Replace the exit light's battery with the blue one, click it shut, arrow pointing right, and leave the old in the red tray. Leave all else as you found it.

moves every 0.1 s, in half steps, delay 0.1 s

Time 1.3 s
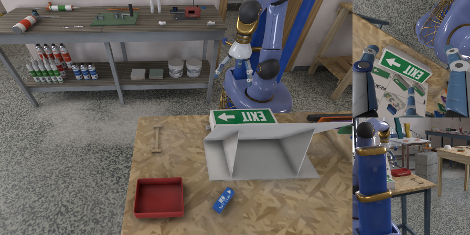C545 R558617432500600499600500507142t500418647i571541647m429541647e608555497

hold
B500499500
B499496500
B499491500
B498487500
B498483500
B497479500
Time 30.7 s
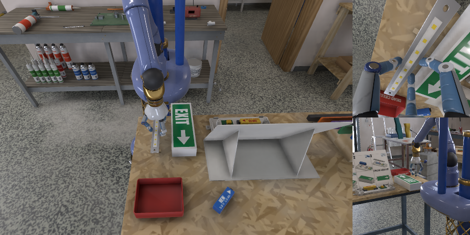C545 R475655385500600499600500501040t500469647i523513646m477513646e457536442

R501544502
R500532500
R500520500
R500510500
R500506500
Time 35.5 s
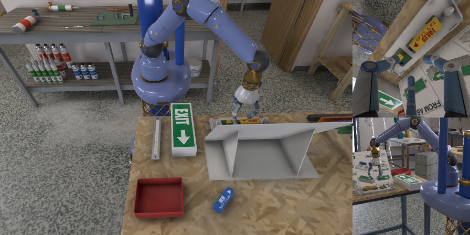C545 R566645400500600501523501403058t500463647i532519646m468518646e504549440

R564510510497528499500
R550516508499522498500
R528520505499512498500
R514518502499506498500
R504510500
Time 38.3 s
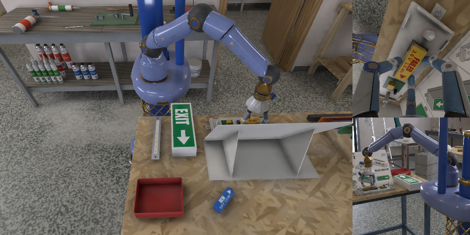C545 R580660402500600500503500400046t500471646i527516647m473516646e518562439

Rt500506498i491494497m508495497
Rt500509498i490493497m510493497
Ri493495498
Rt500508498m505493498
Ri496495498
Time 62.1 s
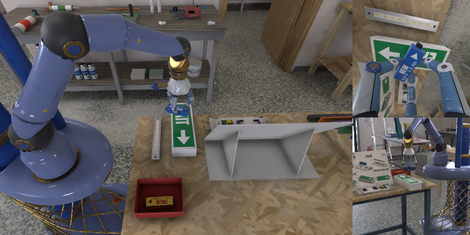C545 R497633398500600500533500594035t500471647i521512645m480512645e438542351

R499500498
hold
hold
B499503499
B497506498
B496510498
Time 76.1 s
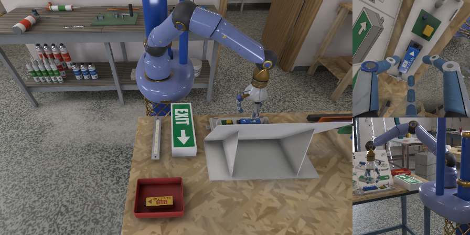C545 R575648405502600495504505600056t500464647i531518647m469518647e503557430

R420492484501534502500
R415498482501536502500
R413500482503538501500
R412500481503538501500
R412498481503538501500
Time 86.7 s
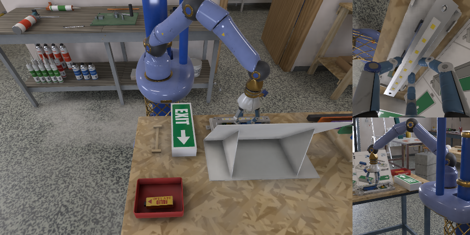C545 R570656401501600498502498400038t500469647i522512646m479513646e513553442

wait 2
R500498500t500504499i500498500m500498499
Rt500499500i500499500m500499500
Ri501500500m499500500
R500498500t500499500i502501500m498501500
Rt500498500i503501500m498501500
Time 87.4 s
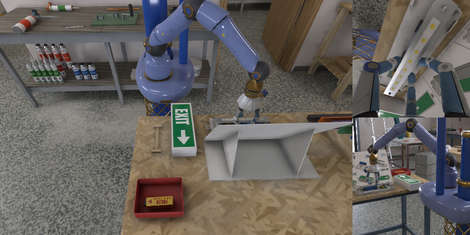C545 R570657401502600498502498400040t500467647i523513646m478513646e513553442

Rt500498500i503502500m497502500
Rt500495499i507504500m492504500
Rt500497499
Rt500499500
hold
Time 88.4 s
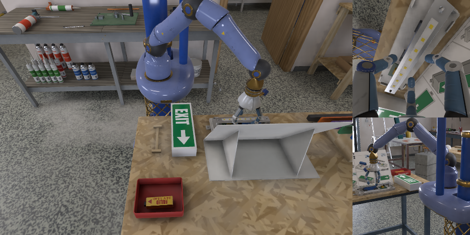C545 R570654401502600498502498400073t500455647i538522647m462522647e512552443

R483460506500488500500t500482500i516509500m484509500
R472470506502480499500t500481500i516509500m484509500
R460482509502472499500t500483499i516509499m485509499
R453492513501466502500t500485499i515509498m485509498
R449498514501462502500t500486497i513508496m487508496
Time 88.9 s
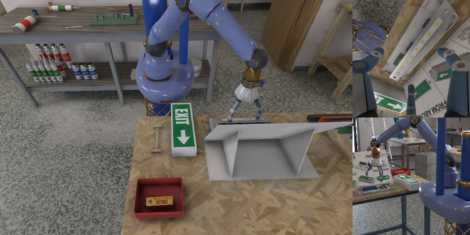C545 R564645402502600499516498401130t500426647i563536647m437536647e505545446

R447500513503462501500t500491497
R447498509502462499500
R448498506500462500500t500498499
R449500499501464502500
R447500494501464502500
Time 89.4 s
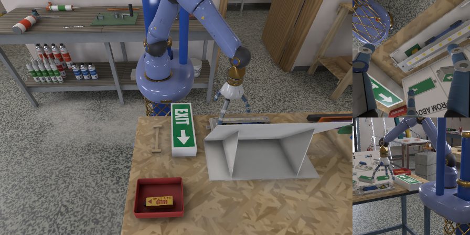C545 R550645405502600499550498413142t500412643i576544643m425544644e495539448

R447498489501462502500
R447498489500462500500
R449500488500462500500
R448500486501462502500
R448500486501462502500
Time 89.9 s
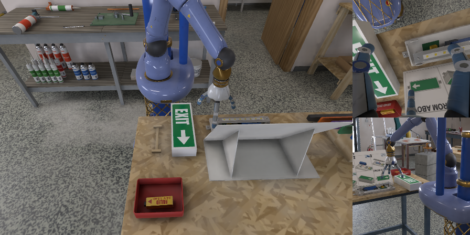C545 R536645403502600499577498436142t500412643i576544643m424544643e487536449

R446500487500464500500
R446498487500464500500
R447498489501462502500
R449500488501462502500
R449500488500462500500
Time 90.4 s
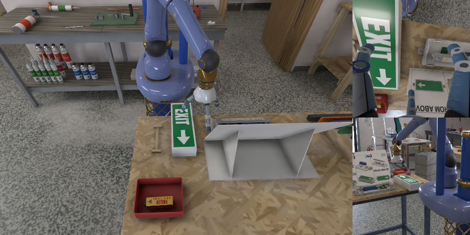C545 R522645400501600500594499467142t500412643i576544643m424544643e479535449

R449502488500464500500
R453504488500466500500
R461514491500472500500e476504491
R471520494498480501500e483506486
R482522495498488501500
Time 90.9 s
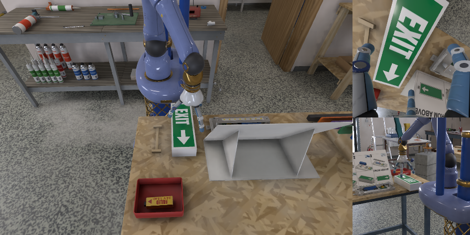C545 R509647397501600500600499498142t500412643i576544643m424544643e472534449

R493522499
R498514501
R500504500501500502500
hold
R500500500500500500500
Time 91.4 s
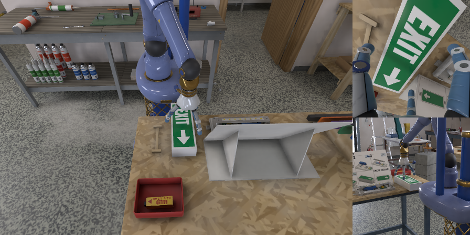C545 R507651396500600500600500504142t500412643i576544643m424544643e471536446

hold
hold
hold
R498504501
R499512503500502500500
R500520504
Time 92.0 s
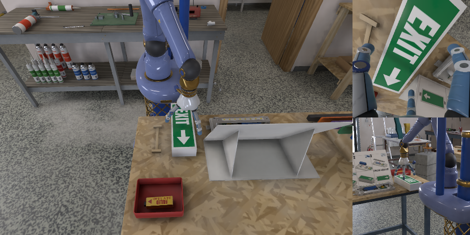C545 R507652396500600500600500504142t500412643i576544643m424544643e471536446

R498526505
R499530503
R498532501
R500530500
R500528500
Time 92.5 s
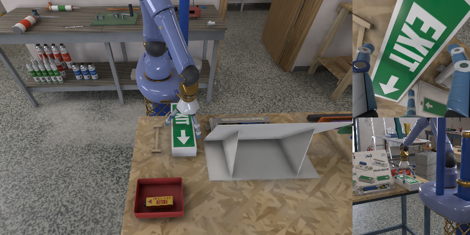C545 R506659397500600500600500503142t500412643i576544643m424544643e472538442

R501522502
R500514500
R498506501
hold
R500500500
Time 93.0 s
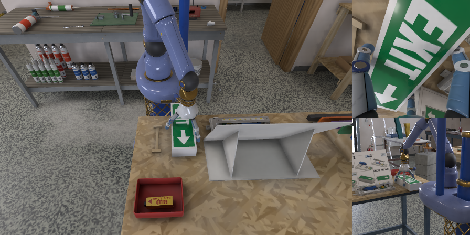C545 R506664397500600500600500503142t500412643i576544643m424544643e473540439

hold
Rt500506503i498499501m502499501
Rt500512503i493496503m506496503
Rt500514502i490494503m509494503
Rt500501500m508495502
Rt500491498i492495501m509495501
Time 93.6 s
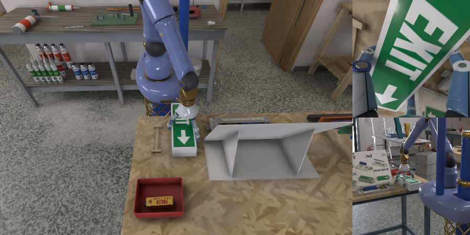C545 R506664397500600500600500503141t500423646i568540646m431540646e473540439

Rt500490498i499499501m506496501
Rm505497500
Rt500501500i499499500
Rt500512505i491494502m507495502
Rt500518506i483490503m514491503
Rt500520506i480488503m519488503
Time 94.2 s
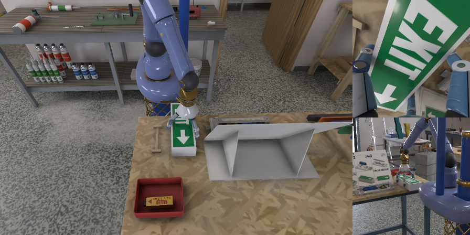C545 R506664397500600500600500503134t500417646i562536647m439536647e473540439

R500498500
R500490500i488488501m514487502
R500476500i490487501m512486502
R500456500
R502442499i491486501m511485501
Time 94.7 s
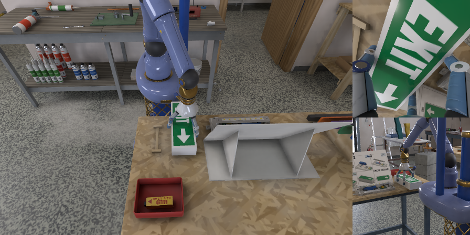C545 R506660397500600500600500503125t500420646i555536648m445536648e473539440

R504436500500504500500
R512438501500508500500i492485501m510484501
R522450505501514502500
R532462507501522502500m508484501
R543474511502530499500
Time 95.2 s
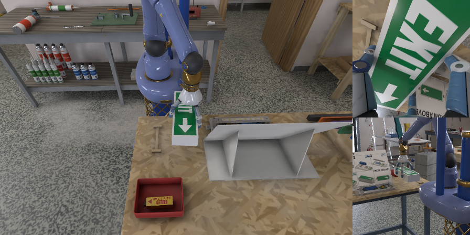C545 R510645398500600500600500495125t500419646i555535648m446536648e472534450

R550480513502536499500
R554484513500538500500i493486501m508484501
R555486515500538500500
R554486513500538500500
R552486514500538500500i494485501m507484501
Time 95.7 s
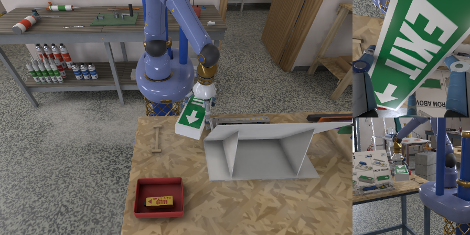C545 R524641401500600500592500462125t500419646i555535648m445535648e478533452

R554486513500538500500
R554486513502538499500
R554490508502538499500i495485501m506484501
R554496502500538500500
R554502497500538500500
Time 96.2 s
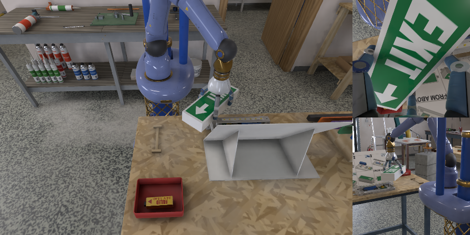C545 R538637404501600501573500431125t500418646i555535648m445535648e485535451

R554506493499538498500i496485501m505483501
R555508490499538498500
R554510489497538499500
R554510489497538499500
R554510489499538498500
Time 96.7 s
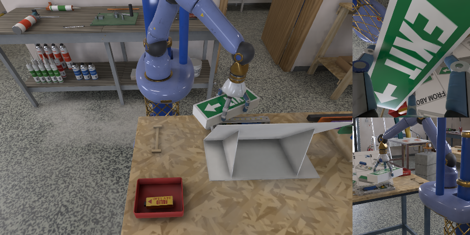C545 R553640402501600500543499410126t500418646i556535648m445535648e494540447

R554510489500538500500
R554512489500536500500
R550514488499532498500
R540518491497528499500
R528526494497522499500
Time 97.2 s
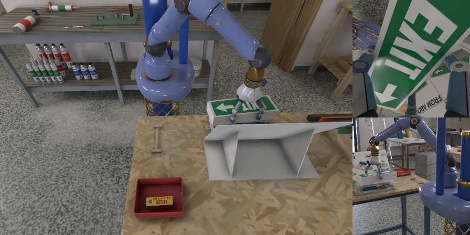C545 R567643398502600500511500401125t500418646i556535648m445535648e506548443

R519532498499512498500
R508536499499506498500
R502534499
R500528500500500500500
R498520501
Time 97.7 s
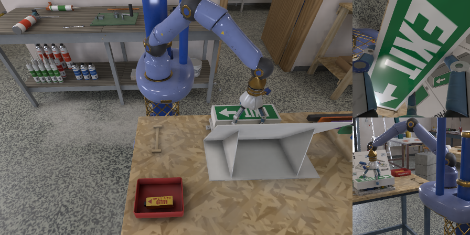C545 R571652398502600499502499400125t500418646i556535648m445535648e511553441

R498510501
hold
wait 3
R500500500
R500502500
R498504501498498501500
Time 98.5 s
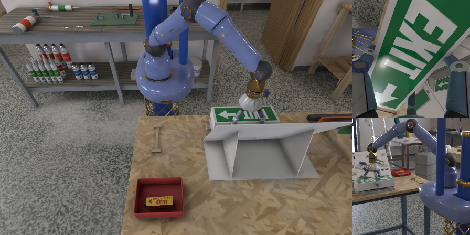C545 R570654398502600499503499400125t500418646i556535648m445535648e511554440

R499506503
R499508503498500501500
R498510501
R500510500
R500510500
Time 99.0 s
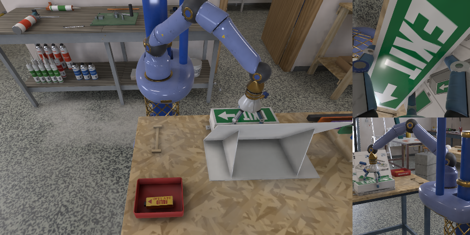C545 R570657398501600498503498400125t500418646i556535648m445535648e512554440

R500508500
R500508500t499519505i497485501m505485501
R500508500
hold
R500506500
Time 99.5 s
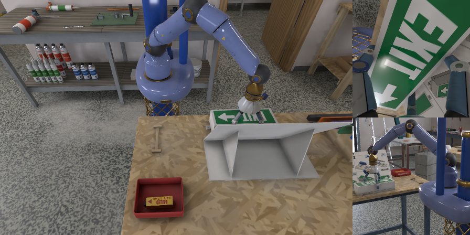C545 R570659398501600497503497400125t500418646i556534648m445535648e513555440

R500506500
hold
hold
R500500500
R500496500
hold
R500496500
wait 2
R500500500t499509503i497495501m504494501
Rt500501500i500500501m500500501
Rt500499500i501500500m499500500
Rt500499500i502500500m498500500
R500500500t500499501i502500500m498500500
Rt500499500i503500500m497500500
Rt500497499i512505499m487505499
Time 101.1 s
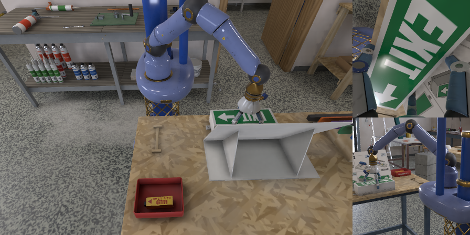C545 R570659398501600498503498400133t500414644i558537648m442537648e513555440

Rt500493496i520508495m479509495
R500492500t500494496i519508493m481508493
R500480500t500497498i508503496m493503496
R500466500t500502501i501500499m500500499
R500456500t500504503m502499501
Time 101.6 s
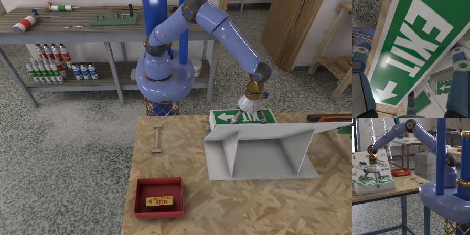C545 R570656398501600498503498400142t500408641i578545643m423545643e512554440

R500446500t500504502
R500436500
R500428500
R500426500
R502430499
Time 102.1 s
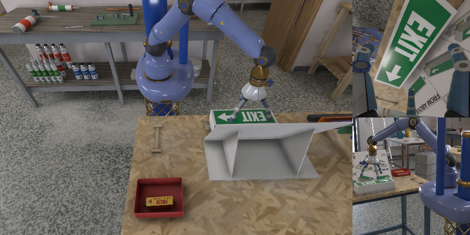C545 R570640398501600497503497400142t500412643i577544643m424544644e509549444

R502436499
R500450500
R500464500
R500482500
hold
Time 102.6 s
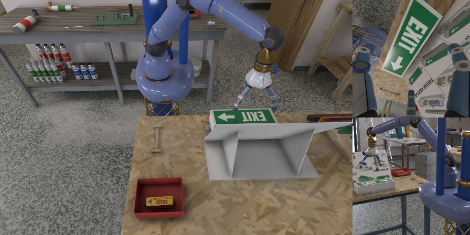C545 R570626398501600498503498400142t500412643i577544643m424544644e506545447

hold
hold
hold
hold
hold
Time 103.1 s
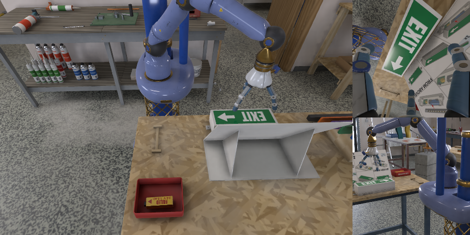C545 R570626398501600498503498400142t500412643i577544643m424544644e506545447

hold
hold
hold
hold
hold
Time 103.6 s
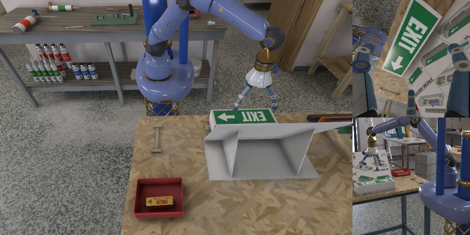C545 R570626398501600498503498400142t500412643i577544643m424544644e506545447

done
